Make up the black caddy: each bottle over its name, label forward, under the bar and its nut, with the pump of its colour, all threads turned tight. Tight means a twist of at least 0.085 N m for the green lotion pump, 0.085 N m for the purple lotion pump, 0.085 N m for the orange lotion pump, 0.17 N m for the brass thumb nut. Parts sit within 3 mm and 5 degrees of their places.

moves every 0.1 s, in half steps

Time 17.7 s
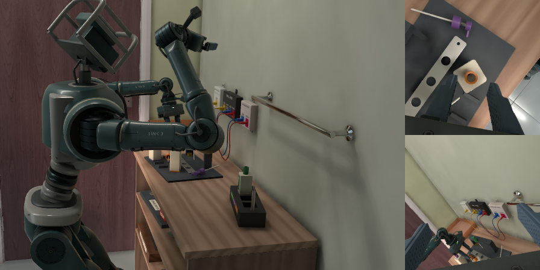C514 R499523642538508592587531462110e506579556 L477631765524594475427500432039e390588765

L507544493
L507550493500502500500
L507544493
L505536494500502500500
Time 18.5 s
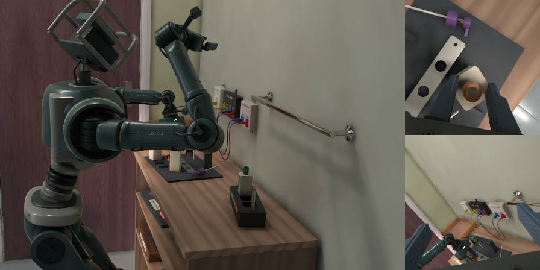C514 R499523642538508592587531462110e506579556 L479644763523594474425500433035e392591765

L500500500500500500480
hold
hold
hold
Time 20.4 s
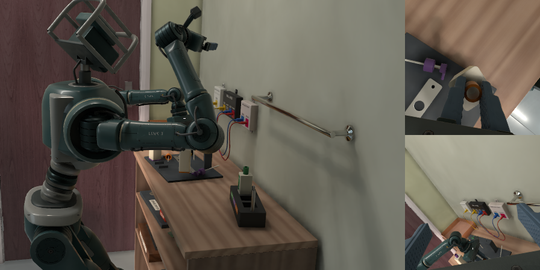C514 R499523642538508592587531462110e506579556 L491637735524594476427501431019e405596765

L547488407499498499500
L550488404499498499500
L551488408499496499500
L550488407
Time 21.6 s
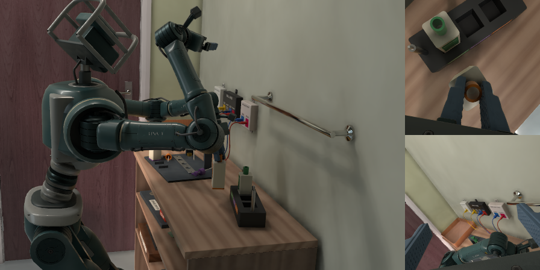C514 R499523642538508592587531462110e506578556 L525630673525594477432500427019e459601736

L560490413499498499500
L565492416499496499500
L570492423
L567492432501498499500
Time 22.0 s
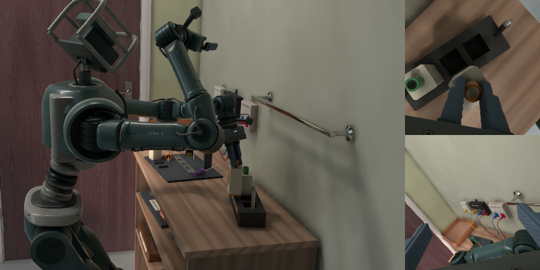C514 R499523642538508592587531462110e506579556 L539629655525594477434500425019e471597717

L559494443
L547494456499498499500
L533496471
L518496487
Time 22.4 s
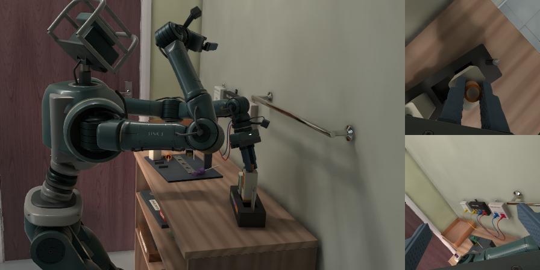C514 R499523642538508592587531462110e506579556 L549628645526594478435500424019e476593701

L506498497
hold
hold
L499500501
L497512500
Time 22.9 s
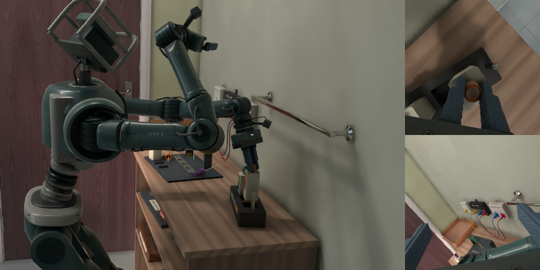C514 R499523642537508592587531462110e506579556 L550628644526594477435500424019e477592700

L499524499
L499530499501498501500
L500526500
L499524499500500500500
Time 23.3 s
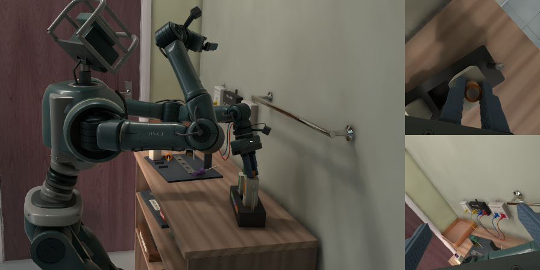C514 R499523642538508592587531462110e506579556 L550634644526594478435500424019e476595700

L499524501
L499524501
L500522500
L500512500
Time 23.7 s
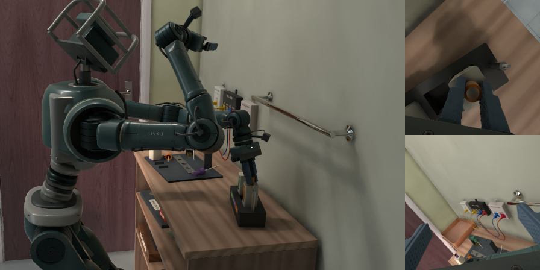C514 R499523642538508592587531462110e506579556 L550640644526594478435500424019e476598701

L500502500
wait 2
L499500499500500500512
hold
L500498500
hold
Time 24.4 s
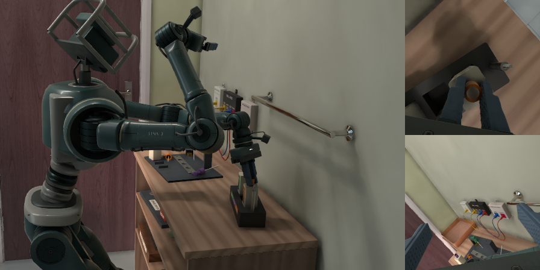C514 R499523642537508592587531462110e506579556 L550640644526594478435500424019e476599700

hold
hold
hold
hold
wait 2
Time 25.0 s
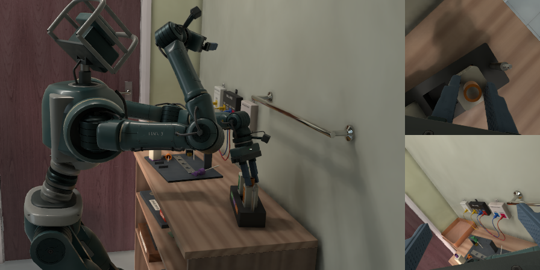C514 R499523642537508592587531462110e506579556 L550640644526594478435500424031e476598700

L500476500500500500509
L500452500500498500500
L500440503503492500500
L499442507503486500500
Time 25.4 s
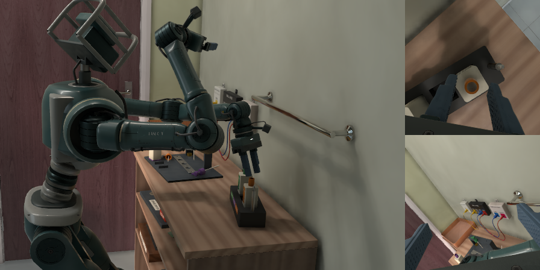C514 R499523642537508592587531462110e506579556 L550630644527594480438501421040e476594700

L495458511503484500500
L489478523503486500500
L483492544504482498500
L474500569504476498500
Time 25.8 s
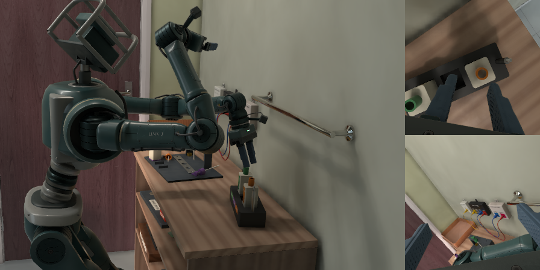C514 R499523642537508592587531462110e506579556 L547625652530594487450504414040e476591705

L466506586506470500500
L462506596507468501500
L459504602507466498500
L458504600507466498500
